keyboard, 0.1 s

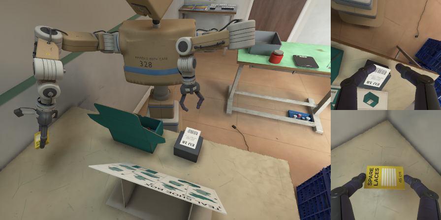R -537 529 393, -45 85 -28, -53 0 85, 79, tips 0 -50 146, 0 45 146. L 119 568 585, 16 98 -15, 98 -14 13, 42, tips 0 29 146, 0 -29 146. Base. Camera 735, -2 70 71, 100 3 0

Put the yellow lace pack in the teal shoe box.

R> x15 B -14 11 -3.2
